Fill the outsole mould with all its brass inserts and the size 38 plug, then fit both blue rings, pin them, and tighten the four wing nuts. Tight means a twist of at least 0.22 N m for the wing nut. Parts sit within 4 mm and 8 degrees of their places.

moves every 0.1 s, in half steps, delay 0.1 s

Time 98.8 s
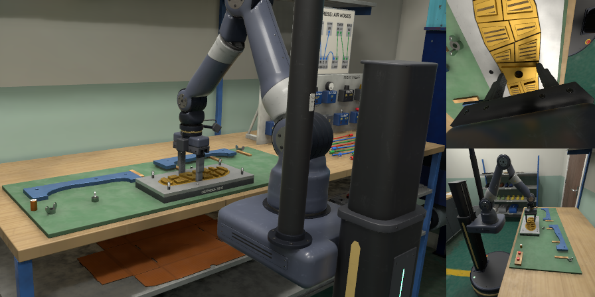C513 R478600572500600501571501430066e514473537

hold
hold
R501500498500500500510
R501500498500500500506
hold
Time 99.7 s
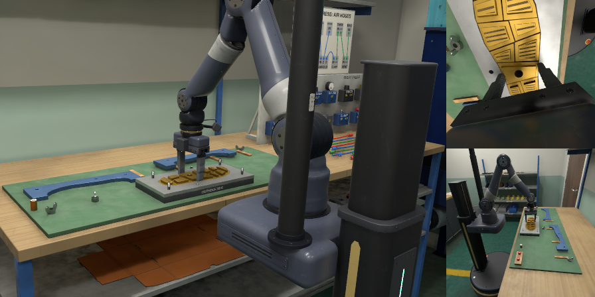C513 R478599572500600501571501430072e514473537

R488460492500490500500
R469470479500474500460
R441486462500452500460
R416496450500432500460
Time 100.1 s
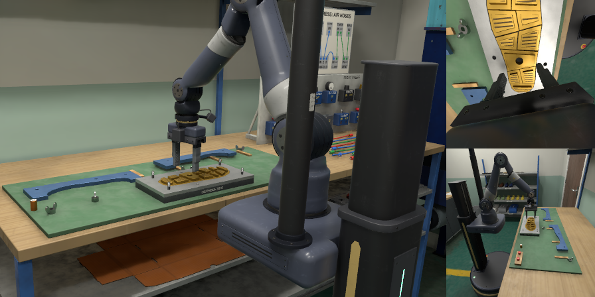C513 R473592569500600501581501441061e516471532

R400500441498420499500
R395500438499416502500
R393500434499414502500
R394498435499414502500
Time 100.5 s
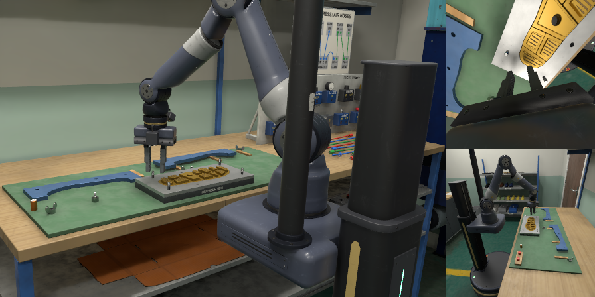C513 R451592556500600501600500497026e506474528

R391500435499412502500
R393500437499414502500
R393498437500416500500
R394498435500414500500
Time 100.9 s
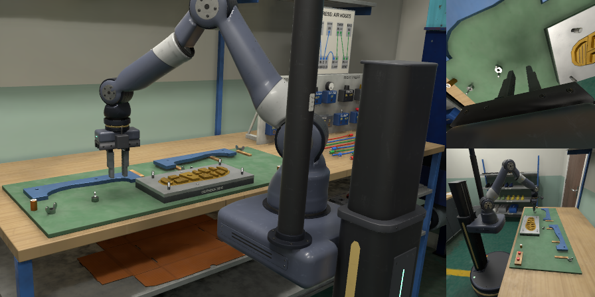C513 R427592541500600500581500558026e493481522

R393498434499412502500
R393498437499414502500
R393498437499414502500
R399500438499418502500
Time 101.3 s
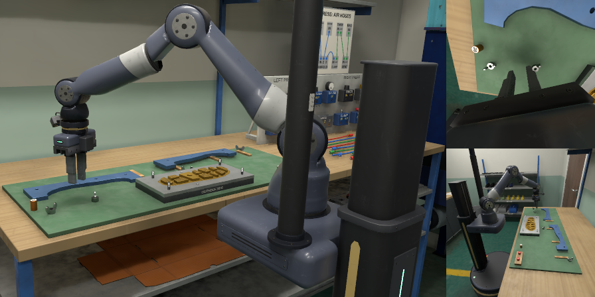C513 R404591527500600500529500596026e479492516

R406502443499422502500
R426504456500440500500
R453508473500462500500
R477506484499480502500
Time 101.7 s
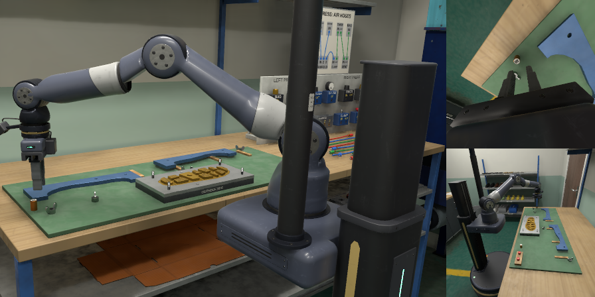C513 R387592517500600500482500598026e467509511

R493502495
R500498500501498503500
hold
hold
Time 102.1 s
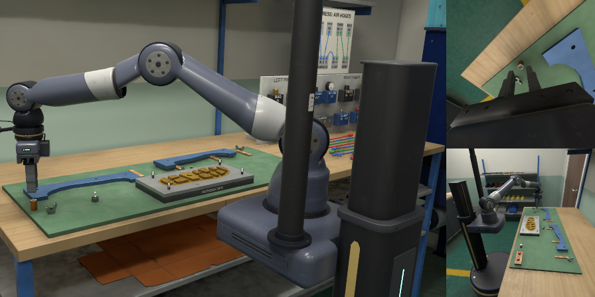C513 R383593515499600500473500596026e465513510

R503516499500500500494
R502532501
R502536501
R502528501
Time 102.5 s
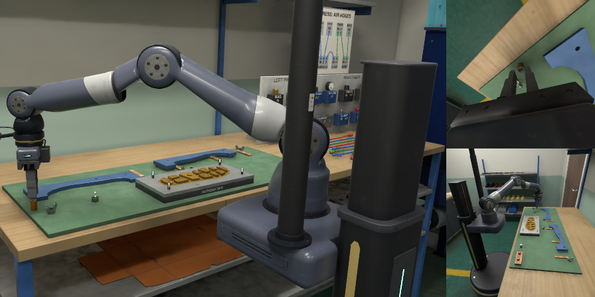C513 R383598515500600500473500596020e464514510

R503520499
R503510499
hold
hold
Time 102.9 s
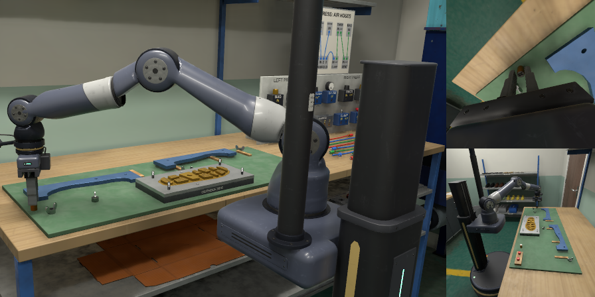C513 R383602515500600500473500596020e463516510

R503498499500500500487
hold
hold
hold
hold
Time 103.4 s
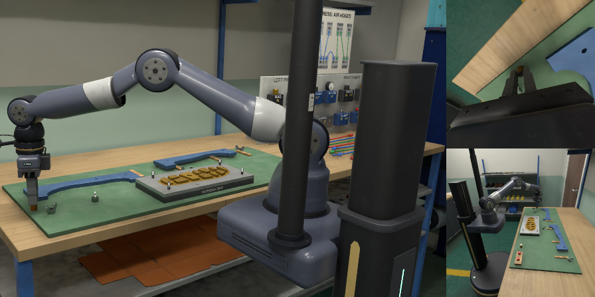C513 R383602515500600500473500596015e463516510

hold
R502480501
R503462502
R511442505499496502500
R525436513500490500500
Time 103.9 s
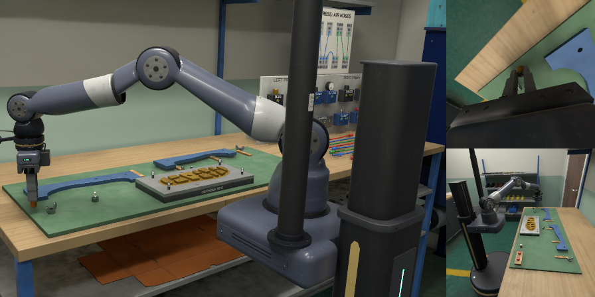C513 R383598515499600500473500596015e464515510

R550444529500476500500
R576464545500462500500
R597480557500450500500
R608492562501444498500
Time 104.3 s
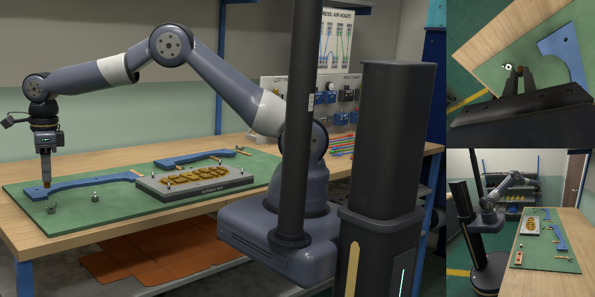C513 R390588520499600500460500592015e472500513

R611498564501444498500
R611498564500444500500
R609498565500444500500
R610498566501442498500
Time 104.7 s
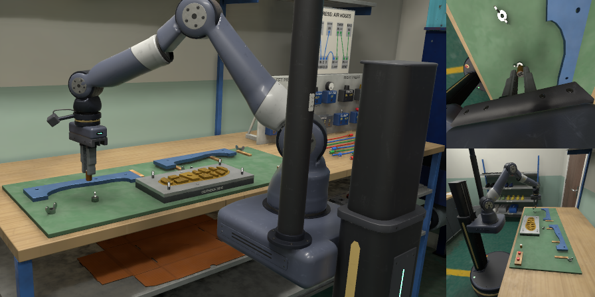C513 R416587535499600500424499564015e487485519

R610498566501442498500
R611498564501442498500
R611498564501442498500
R610498566501444498500
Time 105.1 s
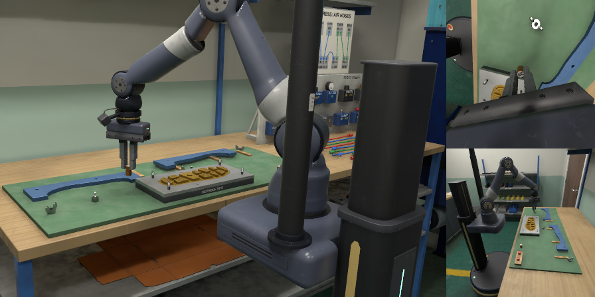C513 R439587549499600500403499526015e501476524

R610498566500442500500
R610498566500442500500
R602502560501448498500
R589506554501454498500
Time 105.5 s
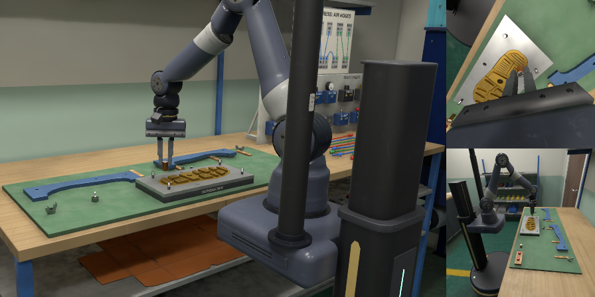C513 R463587564499600500401499484015e513471528

R562508537501466498500
R536508522501480498500
R516506509
R505502503500498500500
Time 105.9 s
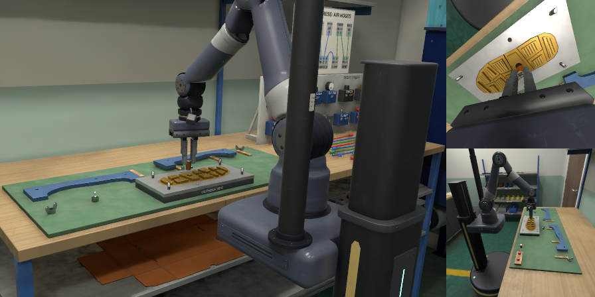C513 R477589572500600500409500459015e519469532

hold
hold
R501500498
R501504498
R501508498
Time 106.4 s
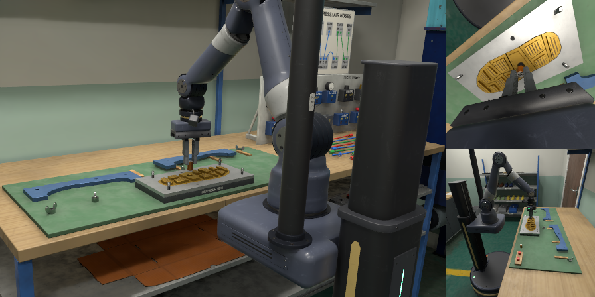C513 R478589573500600500409500458015e519470532

R500510500
R500510500
R500510500
R501510498
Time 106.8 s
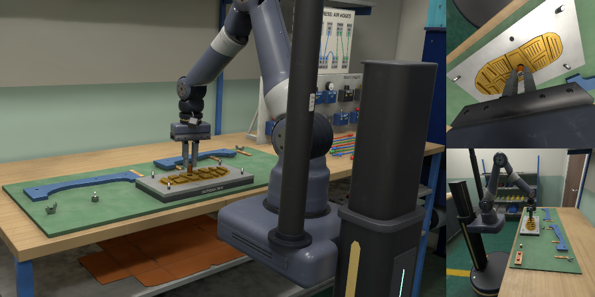C513 R477592572500600500409500458015e518470533

R503510499
R503510499
R502510501
R500510500
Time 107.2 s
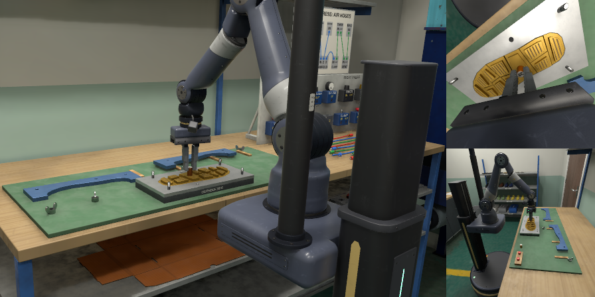C513 R477594572500600500409500458015e516471534

R501510498
R503510499
R503510499
R501508498
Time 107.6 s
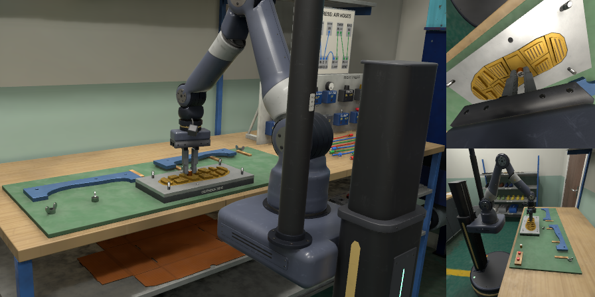C513 R477597572500600500409500458015e515472536

R501504498
hold
hold
R503500499500500500510
R503500499500500500507
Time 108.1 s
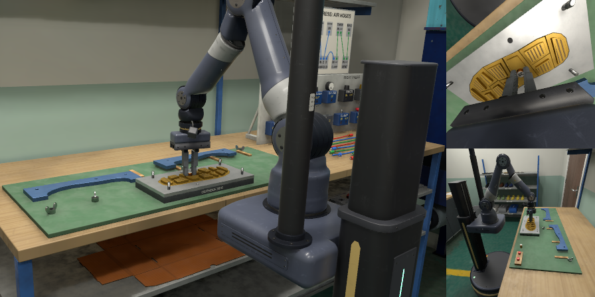C513 R477598572500600501409500458015e514473536

hold
hold
R500492500
R500478500
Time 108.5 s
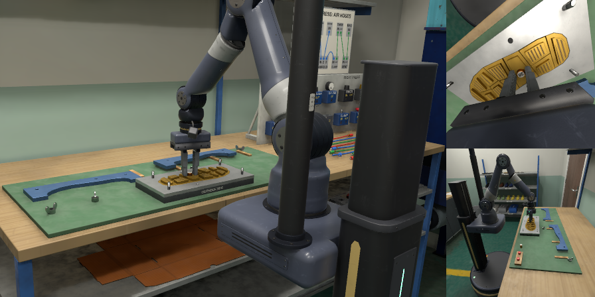C513 R478598572500600500409500458022e514473536

R496470499500502500500
R487470498500506500500
R463480497500518500530
R431490494500534500500
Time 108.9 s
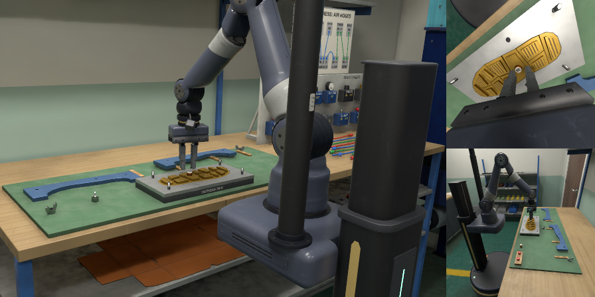C513 R475592572500600501408500462022e516471534

R405498493500544500500
R387500491500552500500
R381500489499558502500
R377500489501560503500
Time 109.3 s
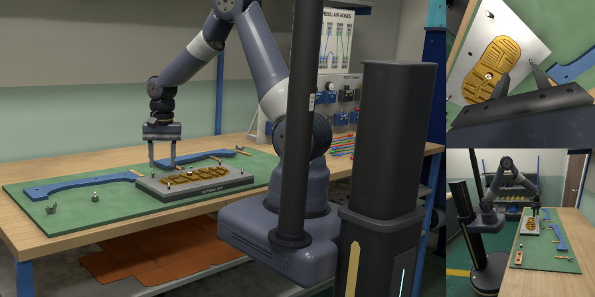C513 R453592570500600500400500496052e506476534

R379500490502558501500
R379500490500558500500
R378500491499560502500
R378498491501560503500
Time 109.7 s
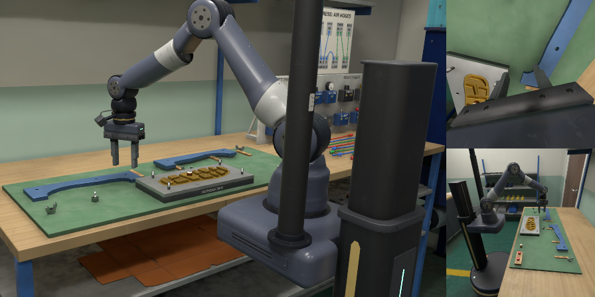C513 R427592568501600500408500539052e491486535

R383500490501556503500
R393504490499552502500
R415508493499542502500
R447510495502526501500
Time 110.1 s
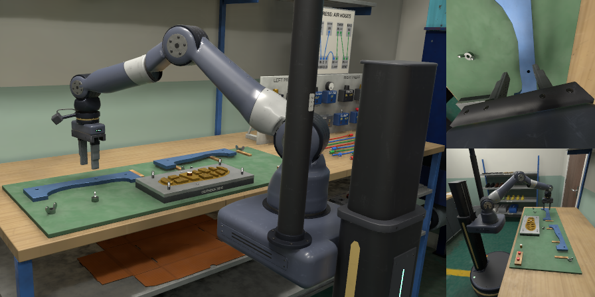C513 R402592566500600500431500572052e476503535

R472506498502514501500
hold
hold
hold
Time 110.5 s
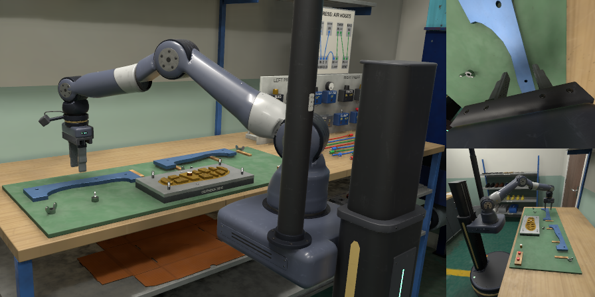C513 R396594565500600500438500578052e471511535

hold
hold
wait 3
R504518501499500502496
R504540501
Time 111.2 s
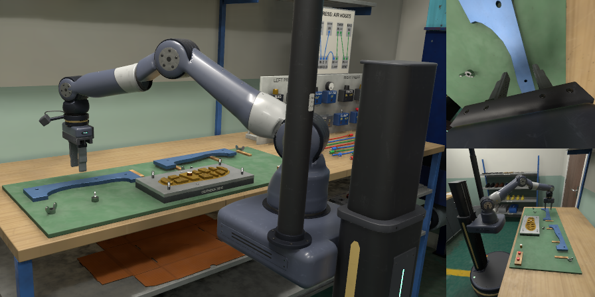C513 R396594565500600500438500578050e471511535

R504550501500500500500
R503544499
R501526498
R501510498
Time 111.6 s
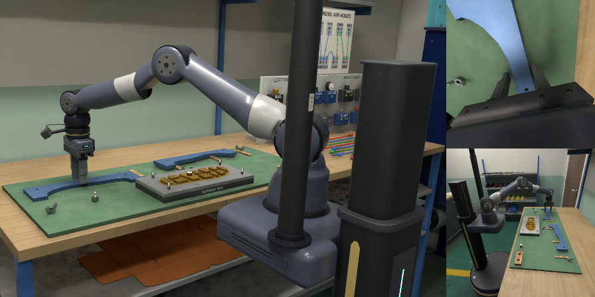C513 R397604566500600500438500578048e470515536

R503502499
hold
hold
R502496501500500500480
hold
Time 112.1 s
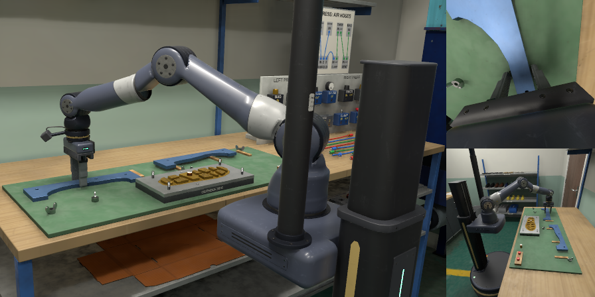C513 R396605565500600500438500578048e470516536

R503498499
hold
hold
hold
R503480499
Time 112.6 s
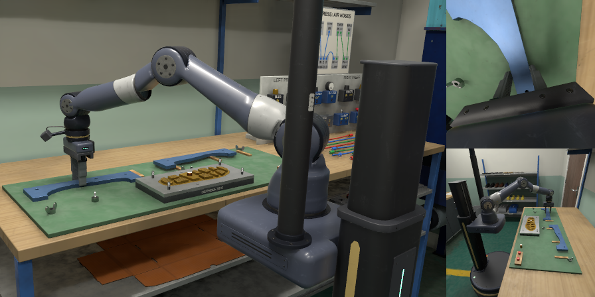C513 R396605566500600500438500578040e470516536

R503458499
R503430499502502501500
R504416501500504500500
R510424500500506500500
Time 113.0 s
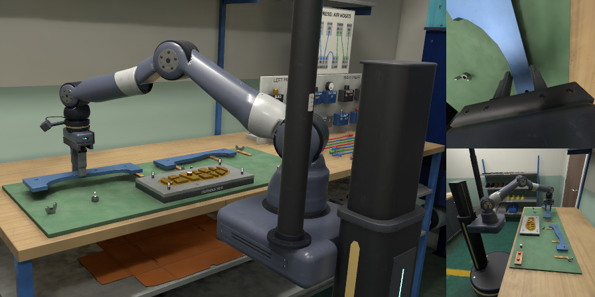C513 R397598566500600500438499579040e471512535

R514446500500512500500
R522470500500518500500
R529486500500522500500
R536494500500528500500
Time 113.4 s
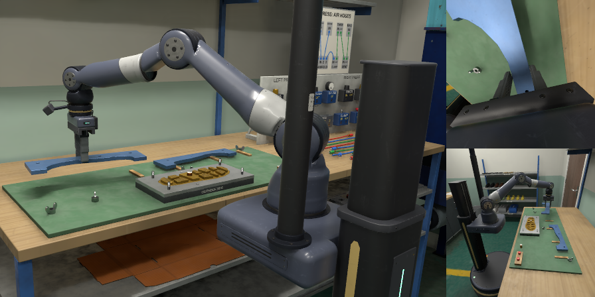C513 R400586566499600500447499585040e475505534

R542494499500534500500
R549494499498540499500
R554494498498546499500
R559494499500550500500
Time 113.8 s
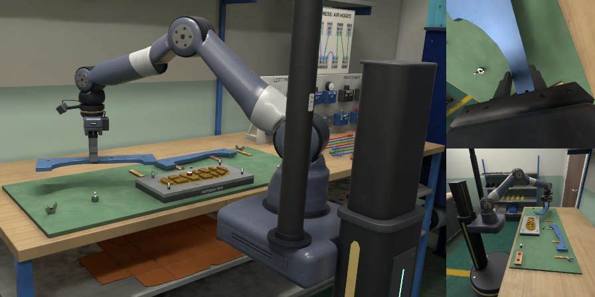C513 R409587566499600500473500596040e480498534

R560494500501552498500
R563494500499552497500
R563496500498554499500
R563494500500556500500
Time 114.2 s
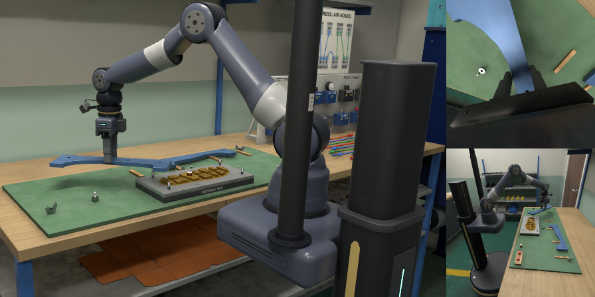C513 R422587566500600500514500599040e487489533

R563494500500554500500
R564494498500554500500
R563494500498554499500
R563494500498554499500
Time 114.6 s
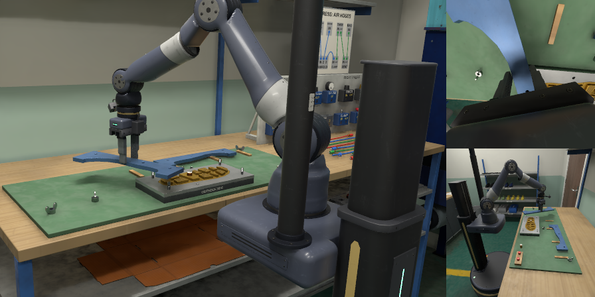C513 R435587566499600501554500584039e496482532

R563494500500554500500
R563494500500554500500
R563494500498554499500
R562494501498552499500
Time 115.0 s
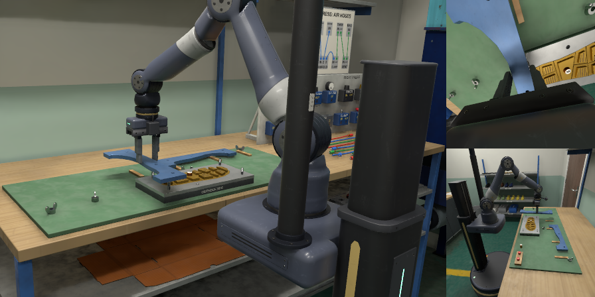C513 R448587566499600501584500555039e503476531

R562496499500554500500
R563496500500554500500
R563494500500554500500
R563494500500554500500
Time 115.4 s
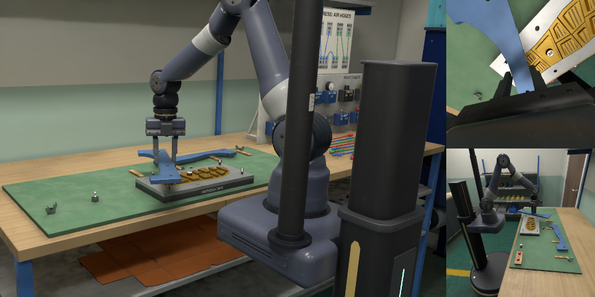C513 R461587566500600501599500516039e511472530

R563496497500554500500
R562496499500554500500
R563494500500554500500
R560494500500552500500
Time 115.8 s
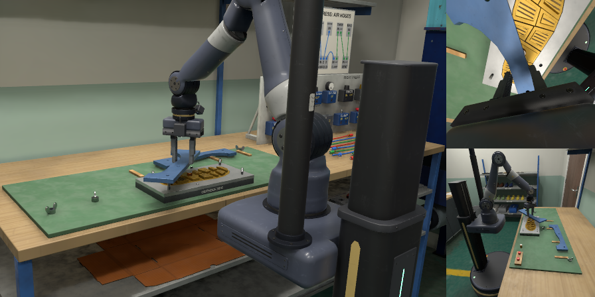C513 R474587566500600501596500474039e518469528

R556496500500548500500
R553496500499546502500
R549496499499540502500
R542496499500536500500
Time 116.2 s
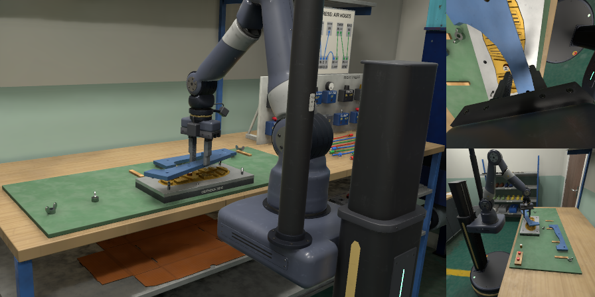C513 R486587566499600500580501441039e525466526

R533496498500530500500
R524494500500522500500
R520496499500516500500
R514504500500510500500
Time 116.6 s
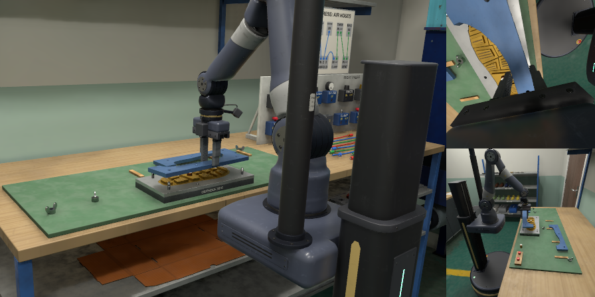C513 R493587566500600500566500425039e529465525

R510512500500506500500
R506514499500504500500
R503514499
R502506501501500503500
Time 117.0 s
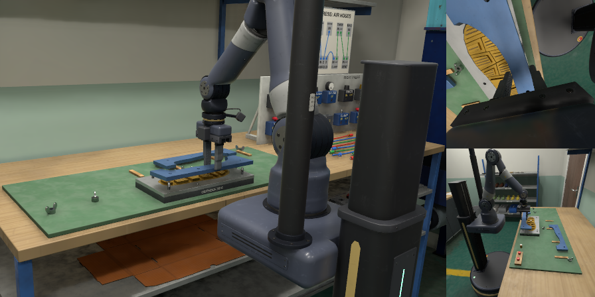C513 R494590566500600500562500422039e528465526

hold
hold
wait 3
R498496499
hold
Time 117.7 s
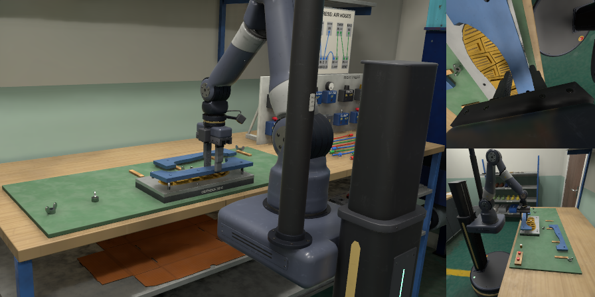C513 R495591566500600500563501422039e528466527

hold
hold
R503498499500504500500
R503502499500510500500
